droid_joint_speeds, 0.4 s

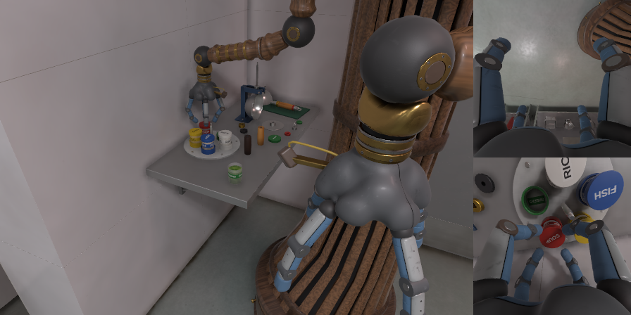R joints 16 -4 32 80 3 -76 -37, 354 -559 99, 3 -1 -100, 98 -20 3, 62, tips 0 -40 179, 41 0 178, 0 42 178, -41 0 178. L joints -62 -41 71 116 39 -98 93, 397 516 361, 0 0 -100, 0 -100 0, 195, tips 0 110 179, 110 0 179, 0 -110 179, -110 0 179. Torso joints 745. Base. Camera 657 767 733, -27 -80 -53, -95 33 -1

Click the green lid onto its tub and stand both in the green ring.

[0.05, -0.33, -0.01, 0.60, 0.16, -0.35, 0.08, 0.67, 0.000, 0.000, 0.000, 0.000, 0.000, 0.000, 0.000, 0.000, 0.000, 0.000, 0.000, 0.000, 0.00, 0.00, 0.00, 0.00, 0.00, 0.00, 0.00, 0.00, 0.000, 0.000, 0.000, 0.000, 0.000, 0.000, 0.000, 0.000, 0.000, 0.000, 0.000, 0.000, 0.000, 0.000, 0.000, 0.000]
